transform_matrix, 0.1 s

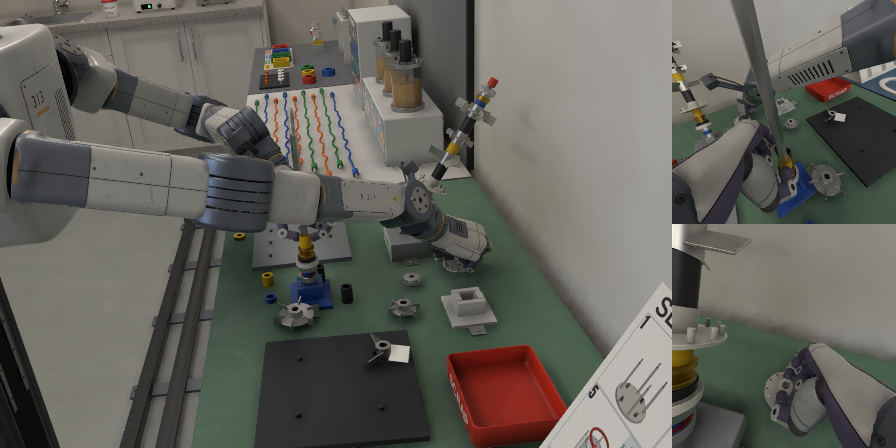R 748 74 7, 5 45 -89, 100 -10 0, 8, tips 18 31 106, 18 63 108, 6 45 63, -11 43 56, -22 42 51. L 475 17 106, -7 -47 -88, -98 17 -1, 7, tips 18 -31 107, 18 -61 108, 6 -45 63, -10 -43 56, -22 -42 51. Camera 491 -976 612, 3 90 -43, 99 -8 -9
right matrix: 0.086 0.995 0.047 0.748 0.887 -0.097 0.452 0.074 0.455 0.003 -0.891 0.007; gripper: 0.008; thumb: 0.018 0.031 0.106; index: 0.018 0.063 0.108; middle: 0.006 0.045 0.063; ring: -0.011 0.043 0.056; little: -0.022 0.042 0.051
left matrix: -0.160 -0.985 -0.071 0.475 -0.865 0.174 -0.470 0.017 0.475 -0.013 -0.880 0.106; gripper: 0.007; thumb: 0.018 -0.031 0.107; index: 0.018 -0.061 0.108; middle: 0.006 -0.045 0.063; ring: -0.010 -0.043 0.056; little: -0.022 -0.042 0.051

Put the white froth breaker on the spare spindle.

right matrix: 0.086 0.995 0.046 0.749 0.886 -0.098 0.452 0.074 0.455 0.002 -0.891 0.007; gripper: 0.000; thumb: 0.019 0.036 0.104; index: 0.019 0.056 0.105
left matrix: -0.159 -0.985 -0.071 0.475 -0.865 0.174 -0.470 0.017 0.475 -0.013 -0.880 0.106; gripper: 0.010; thumb: 0.018 -0.027 0.107; index: 0.018 -0.064 0.108; middle: 0.006 -0.044 0.063; ring: -0.010 -0.042 0.056; little: -0.021 -0.041 0.051
